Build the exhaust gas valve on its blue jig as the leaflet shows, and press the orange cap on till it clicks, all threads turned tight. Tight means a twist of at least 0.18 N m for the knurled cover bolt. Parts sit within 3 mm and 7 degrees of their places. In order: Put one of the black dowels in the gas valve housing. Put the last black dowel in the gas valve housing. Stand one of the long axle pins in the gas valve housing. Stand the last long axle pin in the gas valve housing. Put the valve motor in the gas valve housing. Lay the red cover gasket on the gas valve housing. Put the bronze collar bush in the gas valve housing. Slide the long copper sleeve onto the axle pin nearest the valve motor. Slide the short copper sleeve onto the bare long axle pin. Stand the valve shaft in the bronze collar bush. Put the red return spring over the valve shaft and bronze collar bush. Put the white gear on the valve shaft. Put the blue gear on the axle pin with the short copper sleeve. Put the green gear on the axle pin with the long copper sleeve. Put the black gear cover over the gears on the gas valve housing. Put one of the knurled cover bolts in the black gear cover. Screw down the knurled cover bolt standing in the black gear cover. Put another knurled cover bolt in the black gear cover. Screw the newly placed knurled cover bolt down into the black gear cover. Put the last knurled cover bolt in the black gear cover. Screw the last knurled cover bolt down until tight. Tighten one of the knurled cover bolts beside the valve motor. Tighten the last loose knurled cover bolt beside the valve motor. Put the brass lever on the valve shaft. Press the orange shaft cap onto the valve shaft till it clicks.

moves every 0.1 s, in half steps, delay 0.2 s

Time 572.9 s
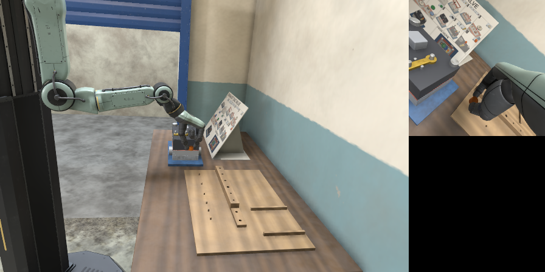C519 R494603522504600501592496539006t519537648i521571650m508553577r487550568e384549478

R476456605502458501500
R478466597502462501500
R482478586502468501500
R487496564503476504500
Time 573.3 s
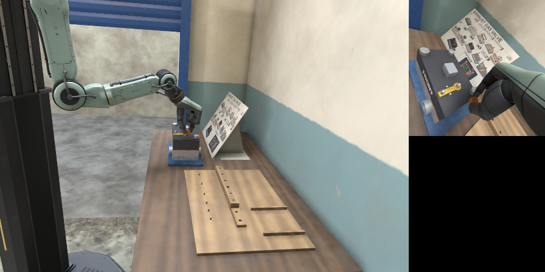C519 R489593545504600501576496565006t519537648i521571650m508554576r487552567e391549481

R492516535503486504500
R497520514502494501500
hold
hold
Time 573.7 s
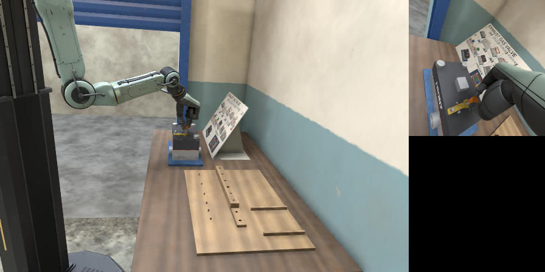C519 R487593556502600502565497576006t519537648i521571650m508554576r487552567e396549485

R500500500
hold
R502504501
R502510501
R502512501
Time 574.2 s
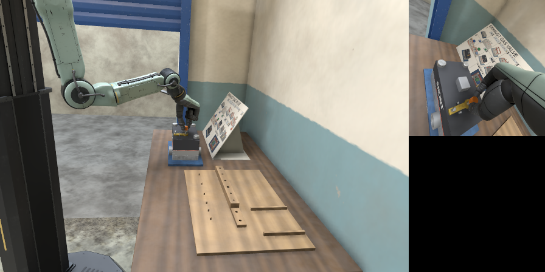C519 R487594556502600502565497576006t519537648i521571650m508554576r487552567e396549485

R500510500
R500508500
hold
hold
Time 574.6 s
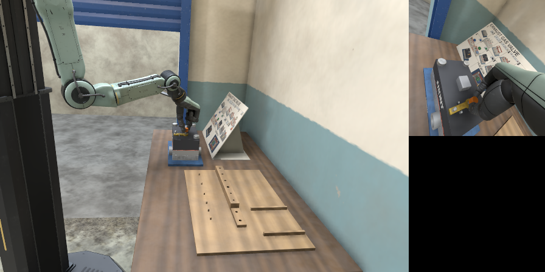C519 R487596557502600503565497576006t519537648i521571650m508554576r487552567e396549485

hold
R499506502t502516496i502485495m500500501r500499501
R499512502t503525491i504476490r500499502
R499514502t504527490i505473489r500499501
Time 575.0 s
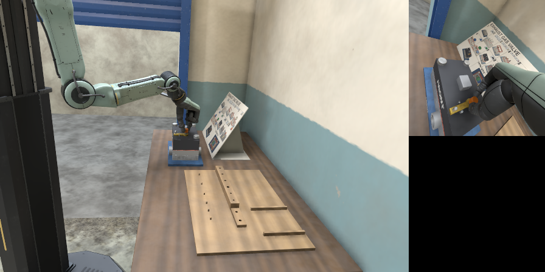C519 R487597557502600502565497576006t519537648i521571650m508554576r487552567e396549485

R500514500t504528489i505472488
R498516499m500500499r500500499
R498520499t503527490
Rt504525491i502472488
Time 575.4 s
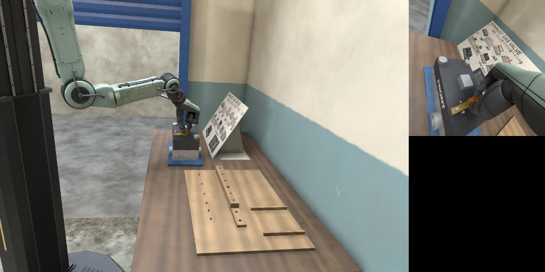C519 R487599557502600503565496576004t520539648i522571650m509554577r487551568e396549485

hold
R498508499t506526491r500501500
R498502499
hold
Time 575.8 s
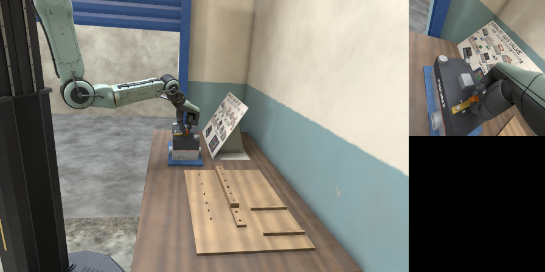C519 R487600557503600503565496576003t518540648i525570650m509554576r487551568e396549485

hold
Rt505521493i501479492
Rt502507498i500493498
Rt500499500i501500500
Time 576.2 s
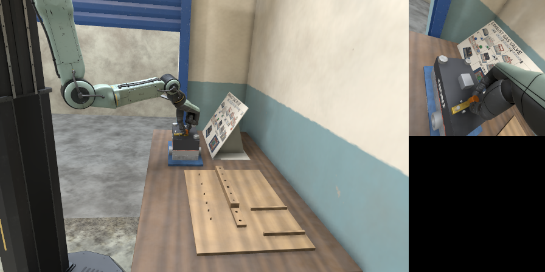C519 R487600557502600503565496576003t518540648i524570650m509554576r487552568e396549485

Ri501500500
Ri500500499
R500502500t501500500i500500499
R500500500t501497500i500502500
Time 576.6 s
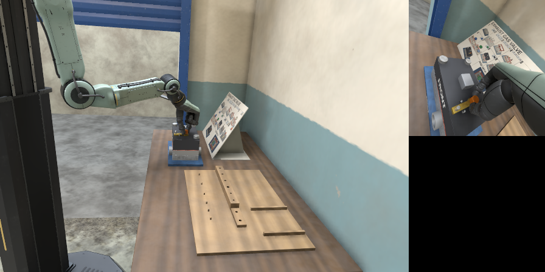C519 R487600557502600503565496576006t518538648i525572651m509554576r487552568e396549485

R500496500t501493500i499508500m500499504r500498503
R500474500t501490500i497513500m500498508r500497507
R498446499t500489500i496513500m500498509r500497508
R490424492t500490500i497511500m499500507r500499507
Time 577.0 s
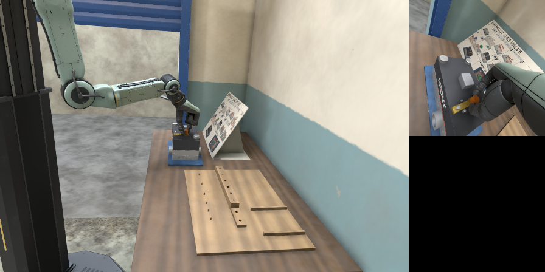C519 R487600557502600502565497576011t519535648i524575650m509554577r487551568e396549485

R483418486i498506500m499501506r500500505
R481432485r500500503
R486454488
R492478493m500500501
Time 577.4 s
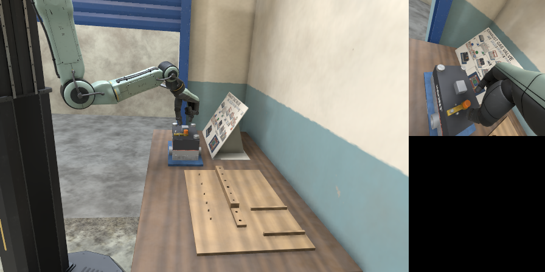C519 R485585555503600503565496576030t519522648i520590650m508552587r487549578e396549484

hold
R500500500
Rr500500501
hold
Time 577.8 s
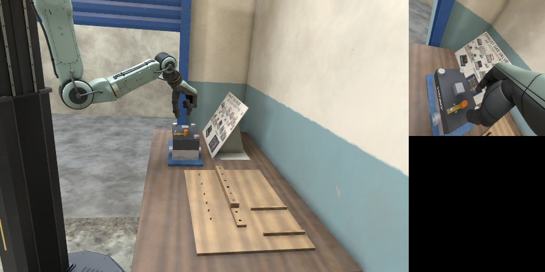C519 R483579554503600503565496576032t519521648i520591650m508553589r487549579e395549484

hold
R504496481
R504492463
R505490459
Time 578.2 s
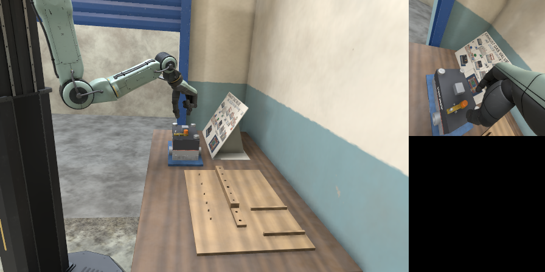C519 R483579553502600502565497576032t519521648i520591650m508553589r487549580e395549484

R505492466
R502496480
hold
hold
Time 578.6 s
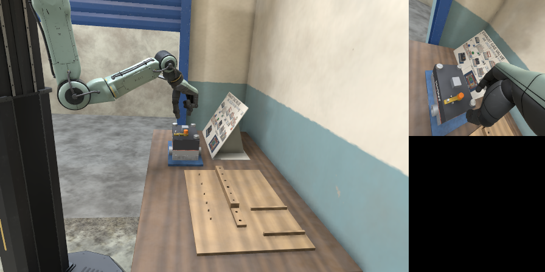C519 R484577545502600503565496576032t519521648i520591650m508553589r487549580e394549482

hold
hold
hold
hold
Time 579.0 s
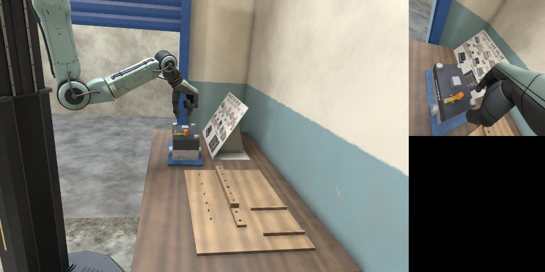C519 R484577545502600503565497576032t519521648i520591650m508553589r487549580e394549482

hold
hold
hold
hold
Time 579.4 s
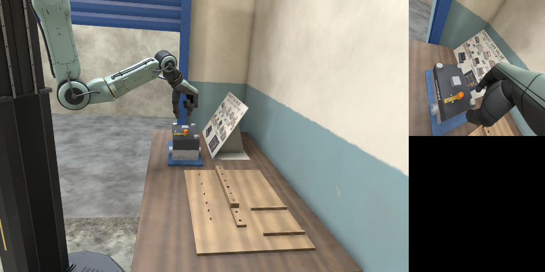C519 R484577545502600502565497576032t519521648i520591650m508553589r487549580e394549482

hold
hold
hold
hold
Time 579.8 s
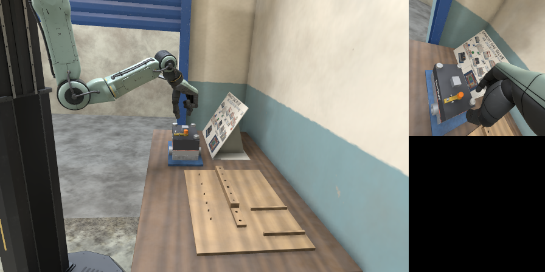C519 R484577545502600503565497576032t519521648i520591650m508553589r487549580e394549482

done
